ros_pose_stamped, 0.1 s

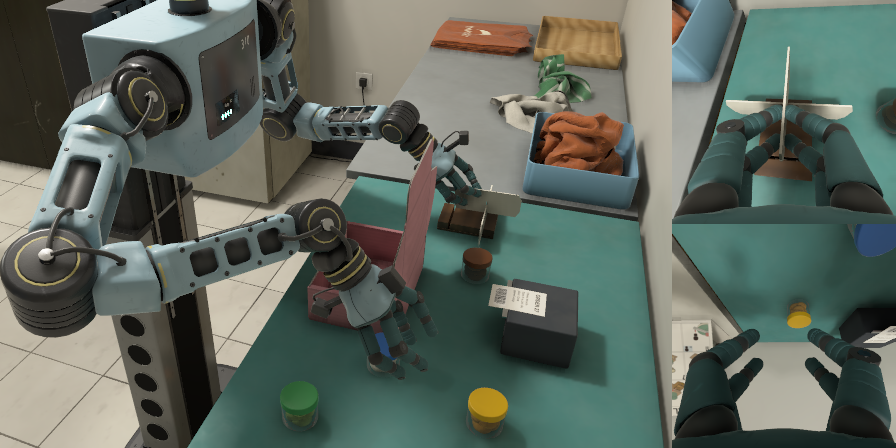R 499 -275 154, 64 0 -77, 0 100 0, 49, tips 19 -33 131, 19 32 131, -19 32 131, -19 -32 131. L 498 289 77, 71 11 -70, 7 -99 -8, 0, tips 19 7 130, 19 -7 131, -19 -7 131, -19 6 130. Base. Camera 595 -898 767, -26 79 -55, 95 32 0
right_pose: {position: {x: 0.4989, y: -0.2752, z: 0.1540}, orientation: {x: -0.002, y: 0.940, z: 0.001, w: 0.341}}
right_gripper: {position: 0.0491}
right_thumb: {thumb_x: 0.0186, thumb_y: -0.0329, thumb_z: 0.1310}
right_index: {index_x: 0.0186, index_y: 0.0324, index_z: 0.1309}
right_middle: {middle_x: -0.0186, middle_y: 0.0324, middle_z: 0.1309}
right_ring: {ring_x: -0.0186, ring_y: -0.0324, ring_z: 0.1309}
left_pose: {position: {x: 0.4984, y: 0.2894, z: 0.0773}, orientation: {x: -0.921, y: -0.018, z: -0.385, w: 0.052}}
left_gripper: {position: 0.0000}
left_thumb: {thumb_x: 0.0185, thumb_y: 0.0068, thumb_z: 0.1302}
left_index: {index_x: 0.0186, index_y: -0.0069, index_z: 0.1305}
left_middle: {middle_x: -0.0186, middle_y: -0.0072, middle_z: 0.1307}
left_ring: {ring_x: -0.0186, ring_y: 0.0065, ring_z: 0.1303}
base: {forward: 0.0000, left: 0.0000, turn_left: 0.000}

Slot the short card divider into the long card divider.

right_pose: {position: {x: 0.4989, y: -0.2753, z: 0.1540}, orientation: {x: -0.002, y: 0.940, z: 0.001, w: 0.341}}
right_gripper: {position: 0.0497}
right_thumb: {thumb_x: 0.0186, thumb_y: -0.0331, thumb_z: 0.1312}
right_index: {index_x: 0.0186, index_y: 0.0328, index_z: 0.1310}
right_middle: {middle_x: -0.0186, middle_y: 0.0328, middle_z: 0.1310}
right_ring: {ring_x: -0.0186, ring_y: -0.0328, ring_z: 0.1310}
left_pose: {position: {x: 0.4980, y: 0.2898, z: 0.0612}, orientation: {x: -0.921, y: -0.017, z: -0.385, w: 0.052}}
left_thumb: {thumb_x: 0.0185, thumb_y: 0.0003, thumb_z: 0.1272}
left_index: {index_x: 0.0186, index_y: 0.0059, index_z: 0.1238}
left_middle: {middle_x: -0.0186, middle_y: 0.0059, middle_z: 0.1247}
left_ring: {ring_x: -0.0186, ring_y: -0.0045, ring_z: 0.1251}
base: {forward: -0.0001, left: -0.0002, turn_left: 0.000}
